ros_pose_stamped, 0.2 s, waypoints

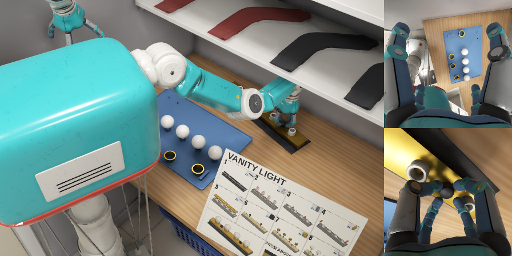R 20 -791 56, -2 0 -100, -100 -3 2, 27, tips 0 -20 123, 20 0 123, 0 21 123, -20 0 123. L 271 -141 510, 32 -19 -93, 78 -50 37, 126, tips 0 73 123, 73 0 123, 0 -73 123, -73 0 123. Base. Camera -698 70 1157, 58 -36 -73, -51 -86 2
right_pose: {position: {x: 0.0196, y: -0.7910, z: 0.0562}, orientation: {x: 0.718, y: -0.696, z: -0.010, w: 0.006}}
right_gripper: {position: 0.0274}
right_thumb: {thumb_x: 0.0000, thumb_y: -0.0200, thumb_z: 0.1228}
right_index: {index_x: 0.0203, index_y: 0.0000, index_z: 0.1230}
right_middle: {middle_x: 0.0000, middle_y: 0.0208, middle_z: 0.1231}
right_ring: {ring_x: -0.0203, ring_y: 0.0000, ring_z: 0.1232}
left_pose: {position: {x: 0.2714, y: -0.1411, z: 0.5100}, orientation: {x: 0.861, y: 0.472, z: 0.098, w: 0.162}}
left_gripper: {position: 0.1261}
left_thumb: {thumb_x: 0.0000, thumb_y: 0.0727, thumb_z: 0.1231}
left_index: {index_x: 0.0728, index_y: 0.0000, index_z: 0.1231}
left_middle: {middle_x: 0.0000, middle_y: -0.0728, middle_z: 0.1231}
left_ring: {ring_x: -0.0728, ring_y: 0.0000, ring_z: 0.1231}
base: {forward: 0.0000, left: 0.0000, turn_left: 0.000}

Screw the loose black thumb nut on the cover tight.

right_pose: {position: {x: 0.0194, y: -0.7903, z: 0.0561}, orientation: {x: 0.852, y: -0.524, z: -0.011, w: 0.003}}
right_gripper: {position: 0.0290}
right_thumb: {thumb_x: 0.0000, thumb_y: -0.0210, thumb_z: 0.1228}
right_index: {index_x: 0.0206, index_y: 0.0000, index_z: 0.1230}
right_middle: {middle_x: 0.0000, middle_y: 0.0210, middle_z: 0.1231}
right_ring: {ring_x: -0.0205, ring_y: 0.0000, ring_z: 0.1231}
left_pose: {position: {x: 0.2714, y: -0.1408, z: 0.5101}, orientation: {x: 0.861, y: 0.472, z: 0.097, w: 0.161}}
